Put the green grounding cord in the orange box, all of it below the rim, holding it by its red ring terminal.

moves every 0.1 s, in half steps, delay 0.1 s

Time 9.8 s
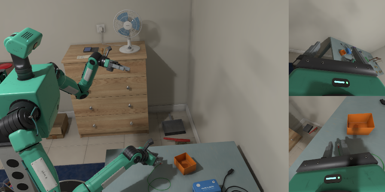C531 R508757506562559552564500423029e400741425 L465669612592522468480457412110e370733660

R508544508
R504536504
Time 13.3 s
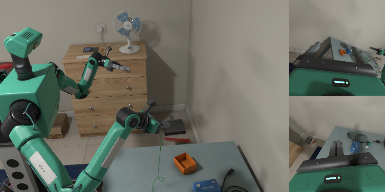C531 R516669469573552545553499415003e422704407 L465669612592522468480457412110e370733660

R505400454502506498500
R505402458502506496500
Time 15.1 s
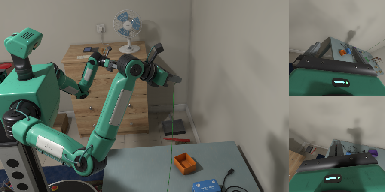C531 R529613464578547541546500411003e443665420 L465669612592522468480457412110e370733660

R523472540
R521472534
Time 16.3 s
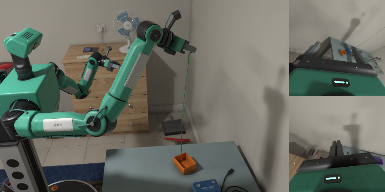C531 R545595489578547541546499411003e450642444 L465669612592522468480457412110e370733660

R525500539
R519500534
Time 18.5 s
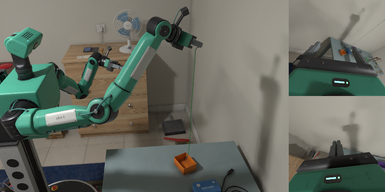C531 R552595499578547541546500411003e451638452 L465669612592522468480457412110e370733660

hold
hold
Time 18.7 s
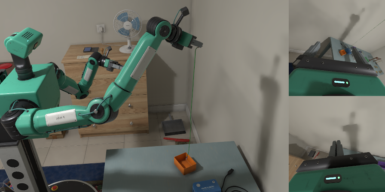C531 R552595499578547541546500411003e451638452 L465669612592522468480457412110e370733660

hold
hold
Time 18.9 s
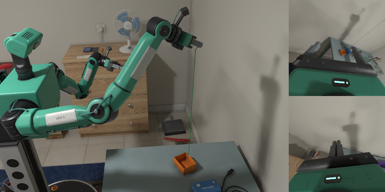C531 R552595499578547541546500411003e451638452 L465669612592522468480457412110e370733660

R508518506
R518534512
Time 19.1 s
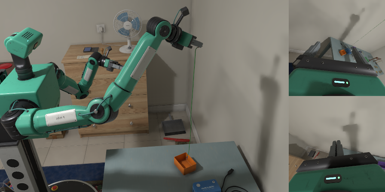C531 R552595499578547541546500411003e451638452 L465669612592522468480457412110e370733660

R516544510e508526514
R504542502
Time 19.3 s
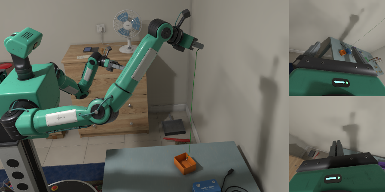C531 R555599500578547541546500411003e452641453 L465669612592522468480457412110e370733660

R496538498
R496532496
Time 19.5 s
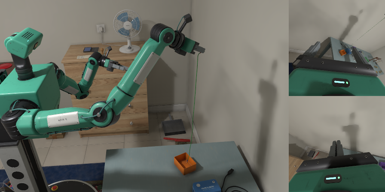C531 R555604501578547541546500411003e453646452 L465669612592522467480456412110e370733660

R496530498498500502500
R498528504
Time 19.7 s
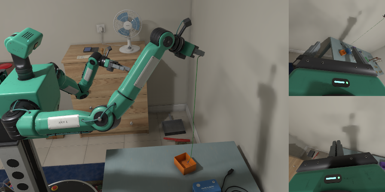C531 R555607501578547541546500411003e453648451 L465669612592522467479457412110e370733660

R503526526
R503526552
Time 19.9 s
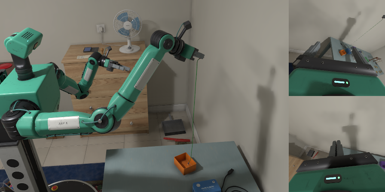C531 R555610502578548540546500411003e453650452 L465669612592522468480457412110e370733660

R488524572
R468524579500500500500
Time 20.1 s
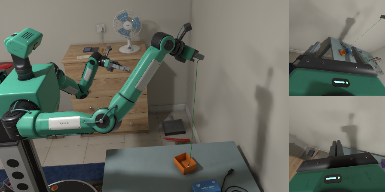C531 R556613508578548540546500411003e454651455 L465669612592522468480457412110e370733660

R444524575e506528522
R427524562500500502500e504536514
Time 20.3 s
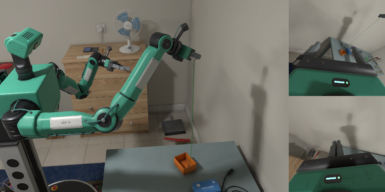C531 R553614515578548540546500411003e454653456 L465669612592522468480456412110e370733660

R421526528
R422526494
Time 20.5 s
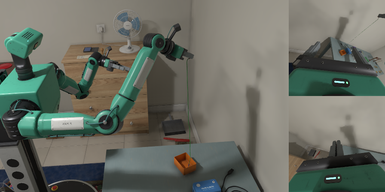C531 R544617524578548540546500411003e455659456 L465669612592522467479456412110e370733660

R431528464
R443526445
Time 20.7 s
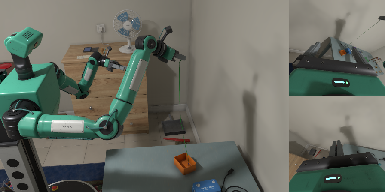C531 R536620522578548540546500411003e454664451 L465669612592522467479456412110e370733660

R456528431498500502500
R468526425
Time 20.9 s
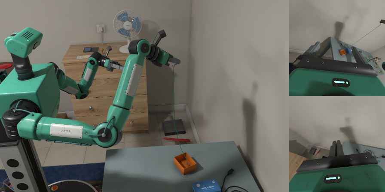C531 R531622518578548540546500411003e453666448 L465669612592522467479457412110e370733660

R484526420e483528448
R496526420500498502500e483526454
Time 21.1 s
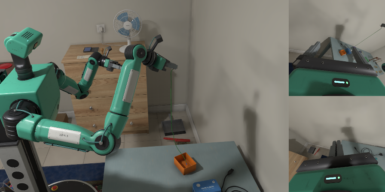C531 R528625508578549540546499411003e450672438 L465669612592522467479457412110e370733660

R512526424e483520458
R526524427500500502500e487510468
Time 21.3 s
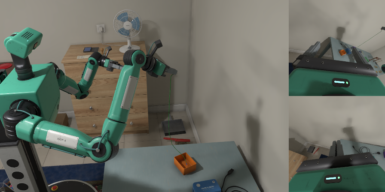C531 R528628500577549540547500412003e448674433 L465669612592522467479457412110e370733660

R541524437e492506480
R553526445e496506492
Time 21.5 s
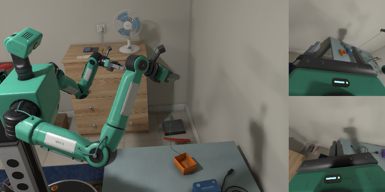C531 R532630493577550540546500411003e447675431 L465669612592522468479457412110e370733660

R567528457
R579528470
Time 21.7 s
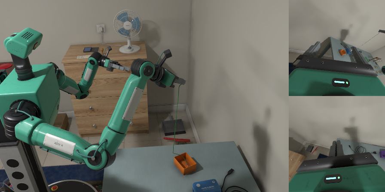C531 R536633489576550540547500412003e447676430 L465669612592522468480457412110e370733660

R588530492498502500500
R590532516
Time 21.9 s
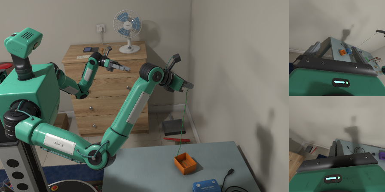C531 R548637485576551540547500412003e448674434 L465669612592522468480457412110e370733660

R583532542500500500500
R571530562500500500500
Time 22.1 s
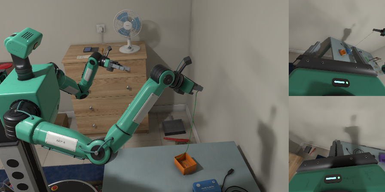C531 R555640486576551540546500411003e449673436 L465669612592522468480457412110e370733660

R550532581
R528532591
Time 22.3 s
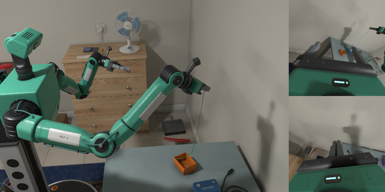C531 R565644495576552540547500412003e453669447 L465669612592522468480457412110e370733660

R500534596
R476534595498500500500e505524548
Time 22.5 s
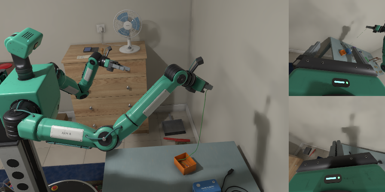C531 R567648505576552540546500411003e454670452 L465669612592522468480457412110e370733660

R450536583498500502500
R429534568
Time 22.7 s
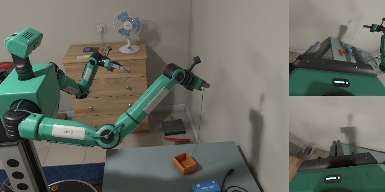C531 R564651515576552539546499411003e454675456 L465669612592522468480457412110e370733660

R413536542
R402538518500500502500
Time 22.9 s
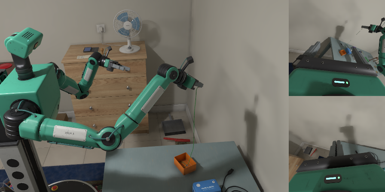C531 R556655522576552539546499411003e452681454 L465669612592522467479456412110e370733660

R402538488
R407540464e473556445
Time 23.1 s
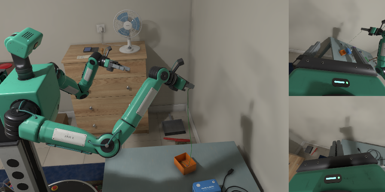C531 R545658523576552539546500411003e450687448 L465669612592522467479456412110e370733660

R421540438e467552435
R438538419e462544429
